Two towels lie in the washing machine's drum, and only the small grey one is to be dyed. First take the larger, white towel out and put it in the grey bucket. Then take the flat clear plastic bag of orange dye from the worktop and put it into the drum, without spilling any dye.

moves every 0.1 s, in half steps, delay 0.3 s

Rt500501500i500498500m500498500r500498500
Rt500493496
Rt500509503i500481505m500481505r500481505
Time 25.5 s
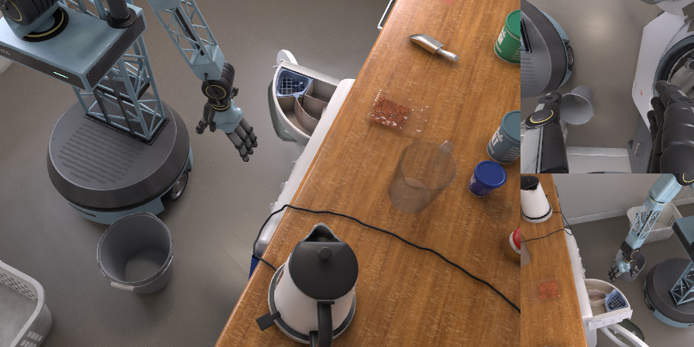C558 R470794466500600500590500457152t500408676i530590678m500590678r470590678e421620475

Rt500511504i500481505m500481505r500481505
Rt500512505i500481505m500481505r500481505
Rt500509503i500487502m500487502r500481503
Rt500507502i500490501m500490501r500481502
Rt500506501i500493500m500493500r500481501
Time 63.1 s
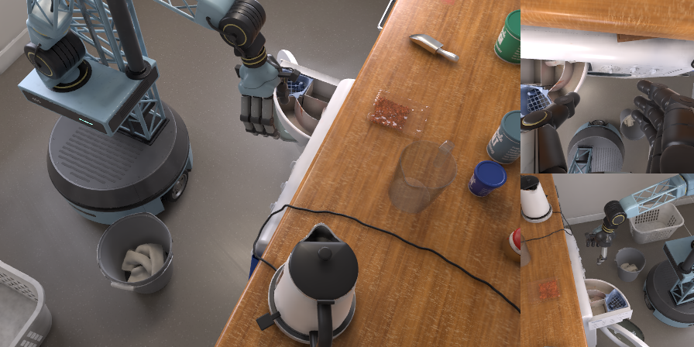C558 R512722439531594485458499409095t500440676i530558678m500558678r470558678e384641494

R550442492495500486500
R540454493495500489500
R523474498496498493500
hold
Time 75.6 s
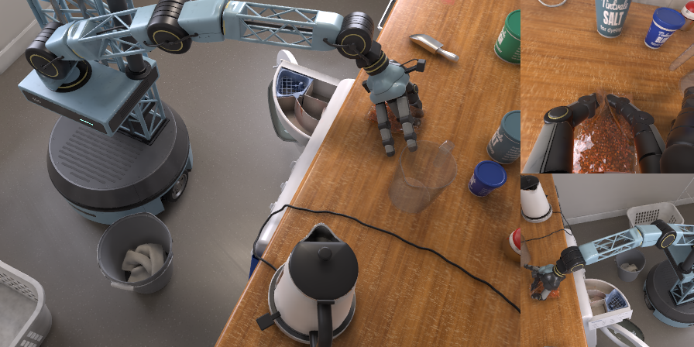C558 R598725437565569468461495408002t500480677i530625657m500506680r470625657e442696488

Rt500530484i500492506r500492506
Ri500492506m500455468r500492506
Ri500492505r500492505
Ri500492505r500492505
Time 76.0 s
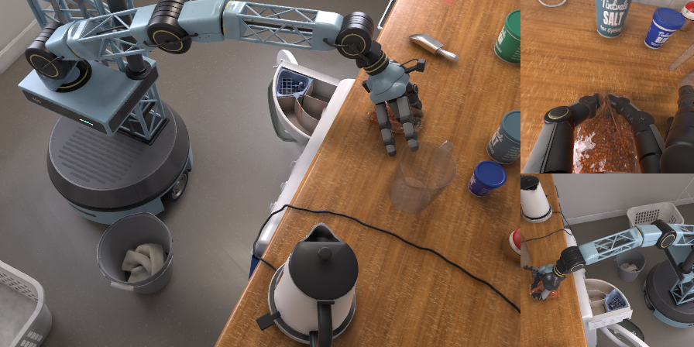C558 R598725437565569468461495408000t500482676i530617663m500505679r470617663e442696488

Rt500527487i500492505m500459472r500492505
Rt500530485i500492505m500455468r500492505
Ri500492505r500492505
R500502500i500494503m500455467r500492505
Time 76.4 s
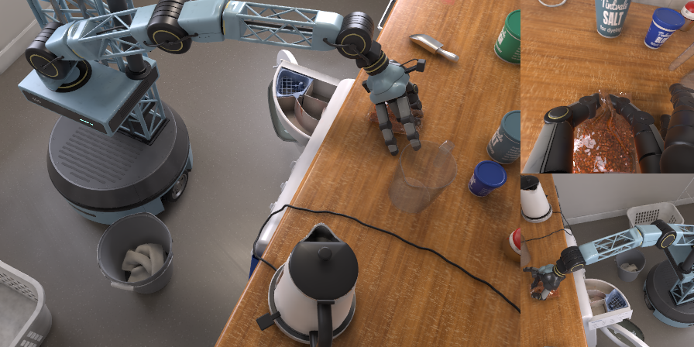C558 R597725437565569468461494408000t500482676i530607670m500505679r470609669e442696488

Rr500492504
Rr500493504
Ri500498501
Ri500497501r500493503
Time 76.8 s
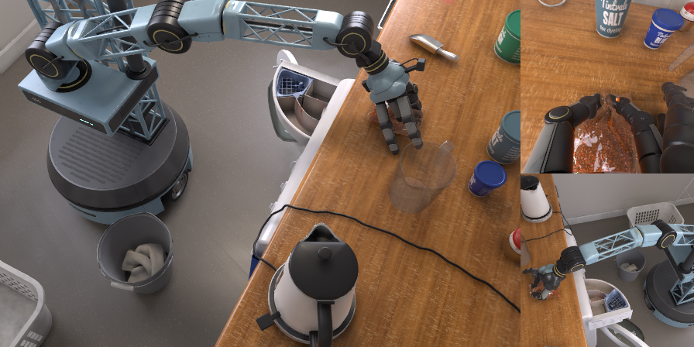C558 R597725437565569468461494408000t500483675i530598675m500506680r470605671e442696488

R501500501r500494503
R497484503502500496500r500494503
R490462507502500493500r500493503
R478438509502500493500r500494503
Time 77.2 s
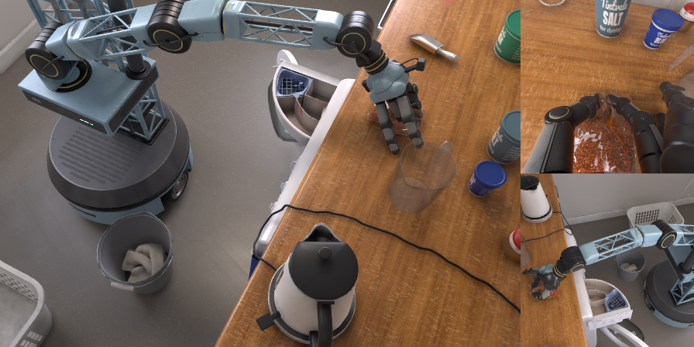C558 R597725437565569468461493408000t500483675i530595676m500506680r470603672e442696488

R471426510500500492500t500526487m500457471r500496502
R467426514500498492500t500521491i500498501m500464478r500496502
R461426517500498492500t500515493i500495502m500472484r500494502
R460428518500498492500t500513495i500498501m500475487r500497501
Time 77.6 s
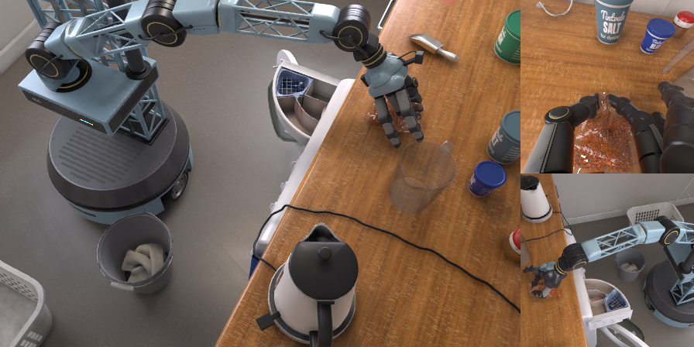C558 R595716438568566468461495408000t500483675i530594677m500506680r470596676e436686489

R458432517500496492500m500475486r500501500
R458434517502496493500i500502499
R464444514502498493500t500515494i500502499m500473485r500502499
R480466511502498496500t500514494i500502499m500475486
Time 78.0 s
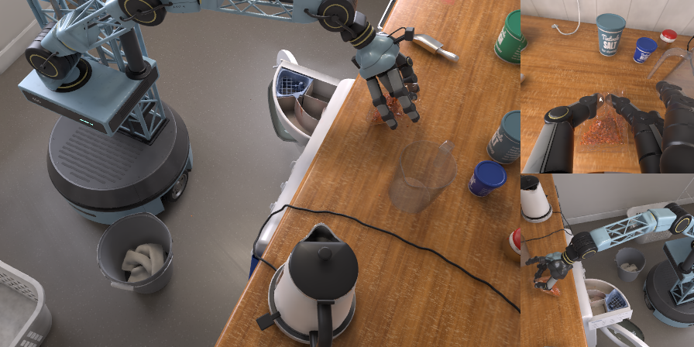C558 R587701442572561469462497408000t500483676i530591678m500506680r470591678e424670491

hold
hold
Rr500501500
hold
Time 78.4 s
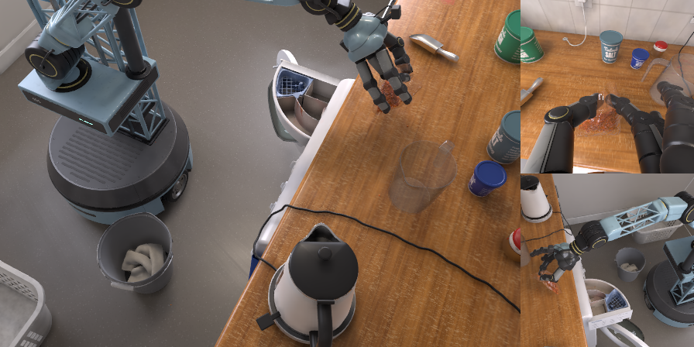C558 R581691444576558470464500407000t500482676i530593677m500506680r470593677e417663492

hold
hold
Ri500501500
hold
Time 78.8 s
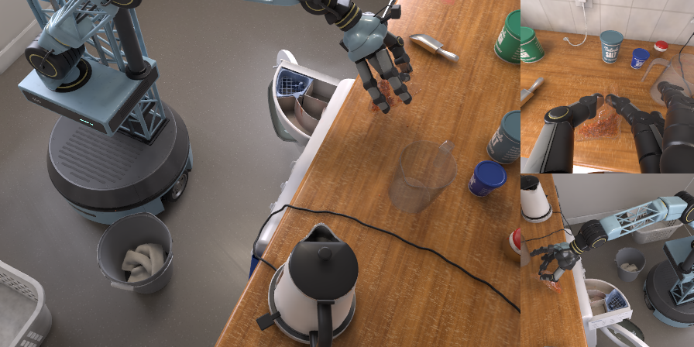C558 R582692444575559471464500407000t500483675i530593677m500506680r470595677e417664492

hold
hold
hold
hold
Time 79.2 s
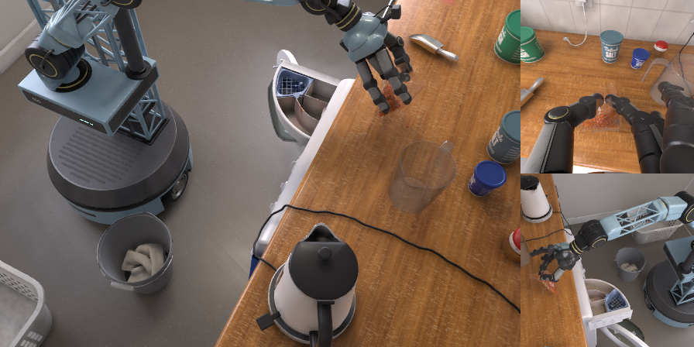C558 R582692444575559471464500407000t500482676i530595677m500506680r470595677e417664492

hold
hold
hold
hold
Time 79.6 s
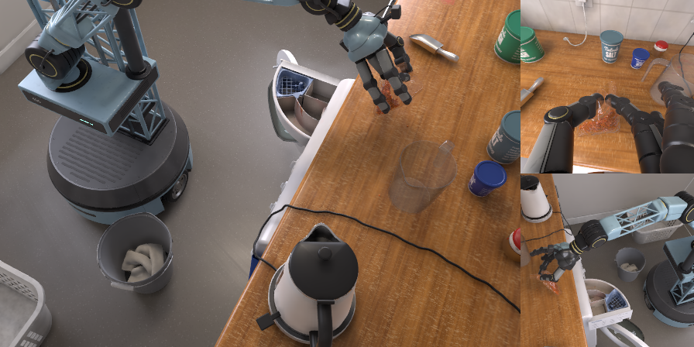C558 R582692444575559471464500407001t500482676i530594677m500506679r470595677e417664492

hold
hold
hold
Rm500476487
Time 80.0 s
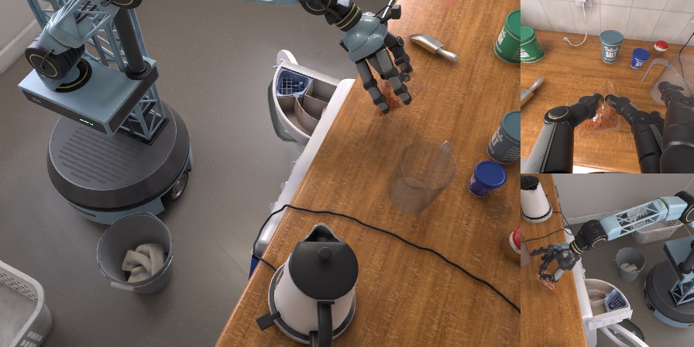C558 R582692444575559471464500407000t500482676i530594677m500506679r470595677e417664492

hold
hold
hold
hold
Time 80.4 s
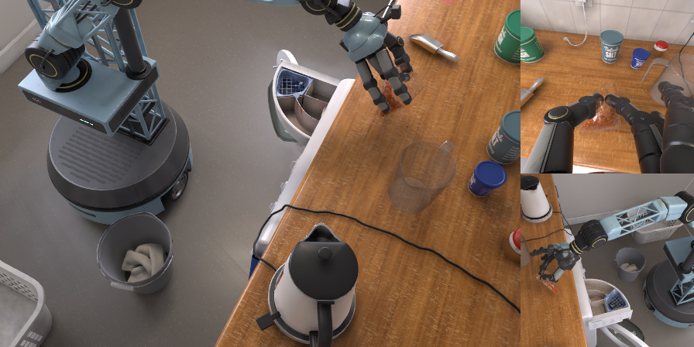C558 R582692444575559471464500407000t500482676i530594677m500505679r470595677e417664492

hold
hold
hold
hold
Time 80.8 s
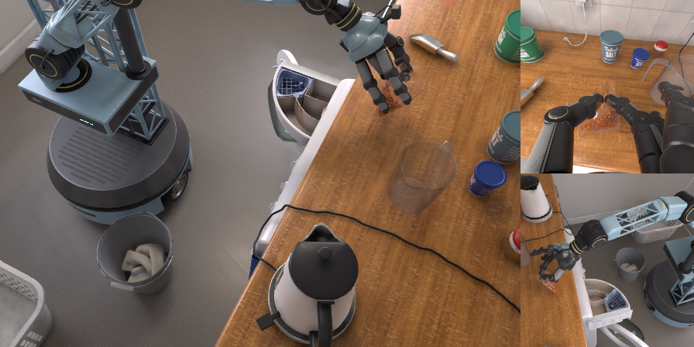C558 R582692444575559471464500407000t500482676i530594677m500505679r470595677e417664492

hold
hold
hold
hold
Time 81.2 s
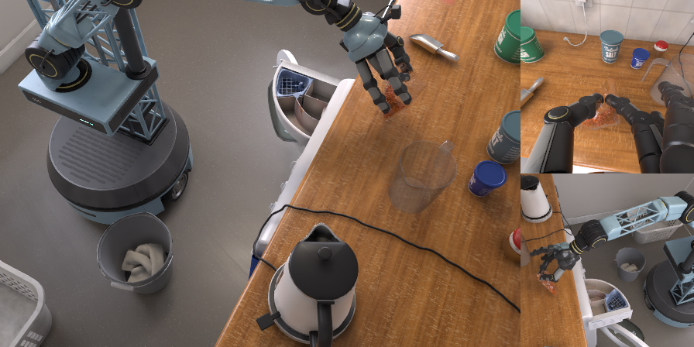C558 R582692444575559471464500407001t500482676i530594677m500506679r470595677e417664492

hold
hold
hold
hold
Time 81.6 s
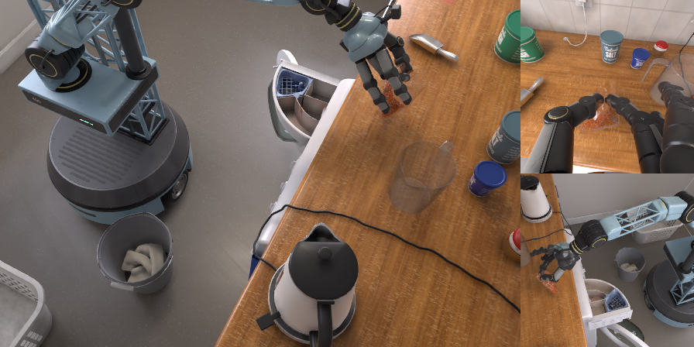C558 R582692444575559471464500407001t500482676i530594677m500506679r470595677e417664492

hold
hold
hold
hold
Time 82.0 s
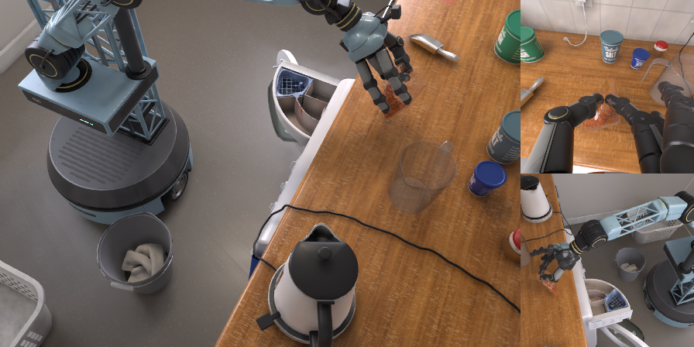C558 R582692444575559471464500407001t500482676i530594677m500506679r470595677e417664492

hold
hold
hold
hold
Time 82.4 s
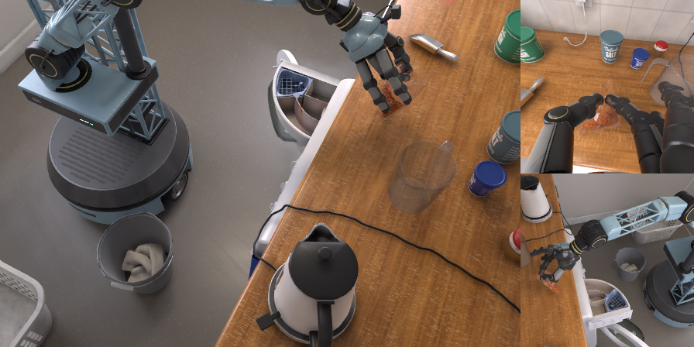C558 R582692444575559471464500407001t500482676i530594677m500506679r470595677e417664492

hold
hold
hold
hold
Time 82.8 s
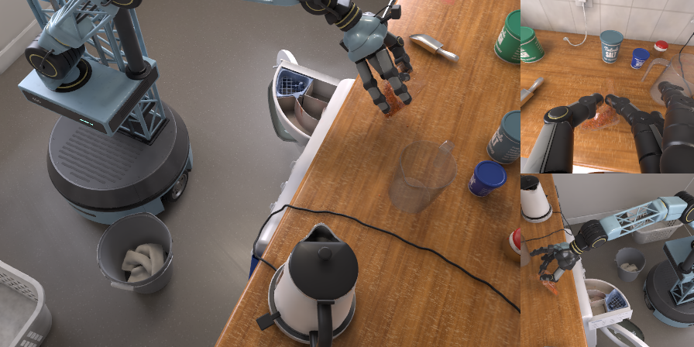C558 R582692444575559471464500407001t500482676i530594677m500505679r470595677e417664492

hold
hold
hold
hold
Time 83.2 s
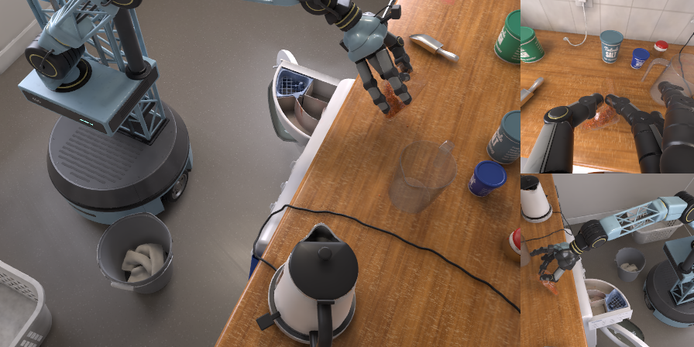C558 R582692444575559471464500407001t500482676i530594677m500506679r470595677e417664492

hold
hold
hold
Rt500514495
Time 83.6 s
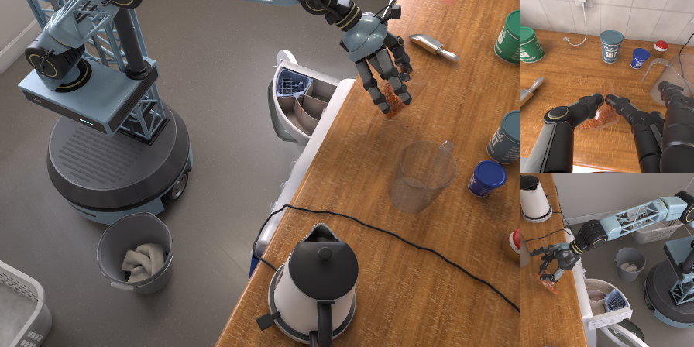C558 R582692444575559471464500407000t500482675i530594677m500506679r470595677e417664492

hold
hold
hold
hold
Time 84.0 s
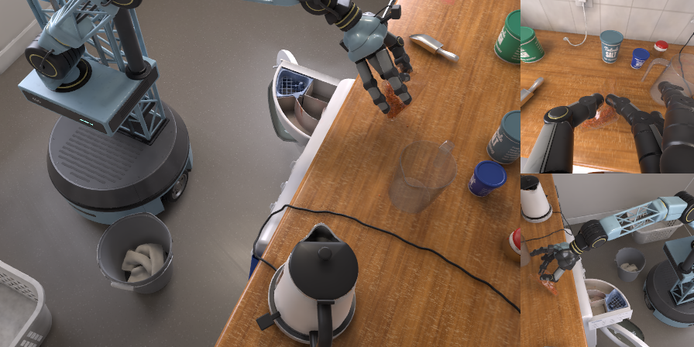C558 R582692444575559471464500407001t500482676i530594677m500506680r470595677e417664492

hold
hold
hold
hold
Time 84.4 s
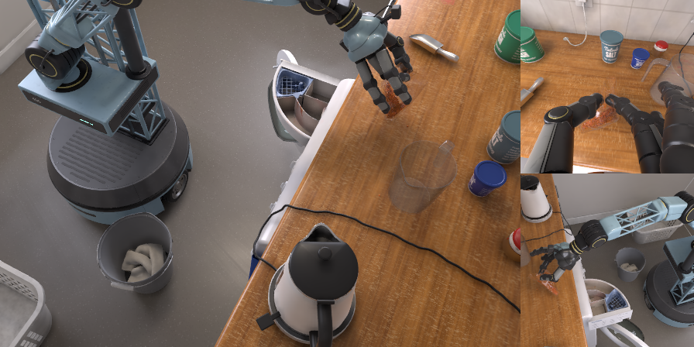C558 R582692444575559471464500407001t500482676i530594677m500506680r470595677e417664492

hold
hold
hold
hold
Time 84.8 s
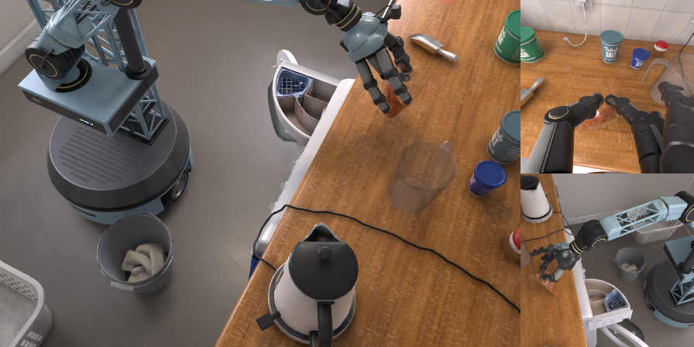C558 R582692444575559471464500407000t500482676i530594677m500506679r470595677e417664492

hold
hold
hold
hold
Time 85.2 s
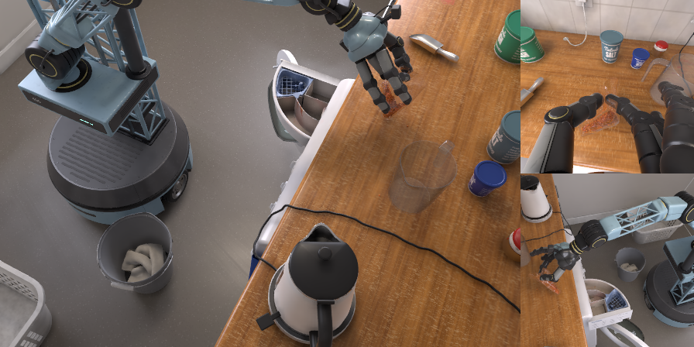C558 R582692444575559471464500407001t500482676i530594677m500506679r470595677e417664492

hold
hold
hold
hold
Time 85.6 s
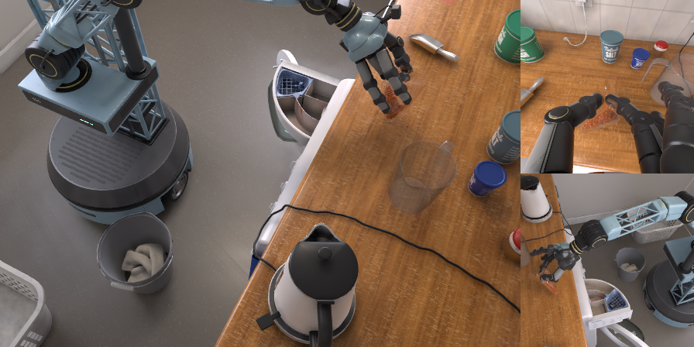C558 R582692444575559471464500407001t500482676i530594677m500506679r470595677e417664492

hold
hold
hold
hold
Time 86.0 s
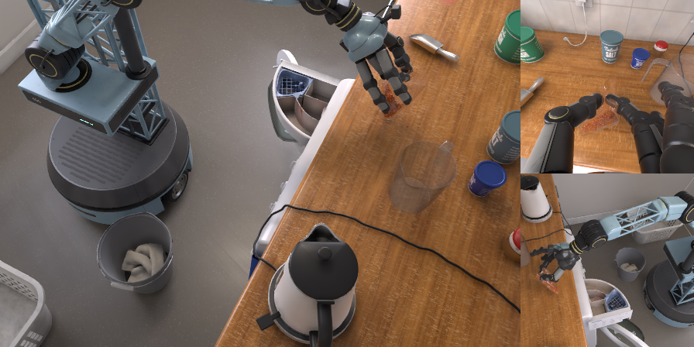C558 R582692444575559471464500407001t500482676i530594677m500506679r470595677e417664492

hold
hold
hold
hold
